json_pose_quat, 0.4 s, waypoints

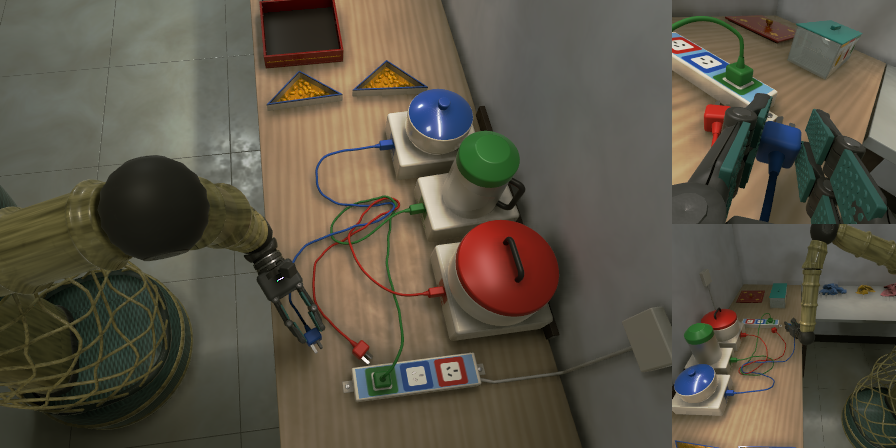R 688 -367 96, 24 -92 -32, -97 -25 -1, 32. Camera 661 -609 1092, 14 41 -90, 95 -32 1
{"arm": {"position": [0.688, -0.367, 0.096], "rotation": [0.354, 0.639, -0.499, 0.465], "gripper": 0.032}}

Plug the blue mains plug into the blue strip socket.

{"arm": {"position": [0.711, -0.401, 0.151], "rotation": [0.345, 0.763, -0.318, 0.445], "gripper": 0.000}}
